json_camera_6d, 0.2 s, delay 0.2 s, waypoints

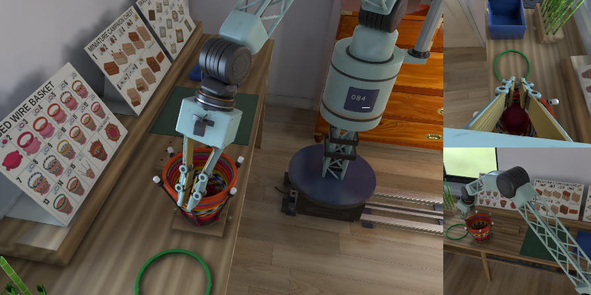R -80 123 838, -26 91 33, -90 -36 27, 13. Base. Camera 859, 0 -75 -66
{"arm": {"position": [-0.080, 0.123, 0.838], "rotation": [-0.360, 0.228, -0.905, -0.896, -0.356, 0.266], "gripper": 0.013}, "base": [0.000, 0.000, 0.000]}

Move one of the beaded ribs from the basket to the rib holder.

{"arm": {"position": [-0.080, 0.117, 0.827], "rotation": [-0.355, 0.226, -0.907, -0.897, -0.354, 0.263], "gripper": 0.000}, "base": [0.000, 0.000, 0.000]}
